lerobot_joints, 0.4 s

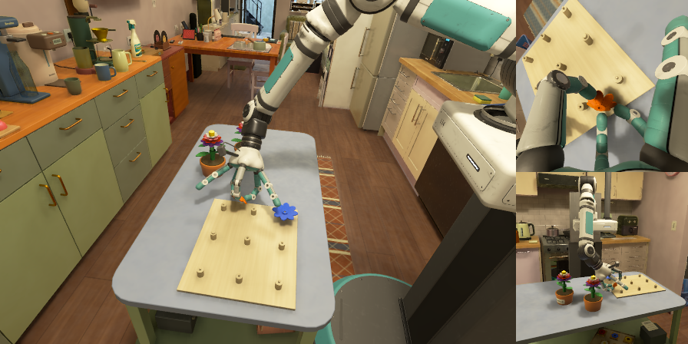R joints 10 66 85 53 53 38, 615 63 37, 0 64 -77, 1 -77 -64, 37, tips 0 -27 132, 111 -36 131, 16 22 133, -15 21 132, -111 -36 131. Torso joints 752. Base. Camera 449 639 546, 17 -81 -57, -97 -24 6
{"j1.pos": 9.9, "j2.pos": 65.7, "j3.pos": 84.7, "j4.pos": 52.9, "j5.pos": 52.6, "j6.pos": 38.1, "grip.pos": 23, "thumb_x.pos": 0.0, "thumb_y.pos": -26.6, "thumb_z.pos": 132.3, "index_x.pos": 111.2, "index_y.pos": -36.0, "index_z.pos": 130.6, "middle_x.pos": 15.7, "middle_y.pos": 21.9, "middle_z.pos": 133.0, "ring_x.pos": -15.3, "ring_y.pos": 20.8, "ring_z.pos": 132.2, "little_x.pos": -110.7, "little_y.pos": -35.9, "little_z.pos": 131.1, "t1.pos": 751.7, "forward.pos": 0.0, "left.pos": 0.0, "turn_left.pos": 0.0}

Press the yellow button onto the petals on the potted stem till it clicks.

{"j1.pos": 10.0, "j2.pos": 66.7, "j3.pos": 83.9, "j4.pos": 52.9, "j5.pos": 52.7, "j6.pos": 38.0, "grip.pos": 23, "thumb_x.pos": 0.0, "thumb_y.pos": -26.1, "thumb_z.pos": 132.0, "index_x.pos": 110.7, "index_y.pos": -35.9, "index_z.pos": 131.1, "middle_x.pos": 15.4, "middle_y.pos": 20.9, "middle_z.pos": 132.3, "ring_x.pos": -14.9, "ring_y.pos": 20.4, "ring_z.pos": 131.9, "little_x.pos": -110.4, "little_y.pos": -35.8, "little_z.pos": 131.2, "t1.pos": 751.7, "forward.pos": 0.0, "left.pos": 0.0, "turn_left.pos": 0.0}
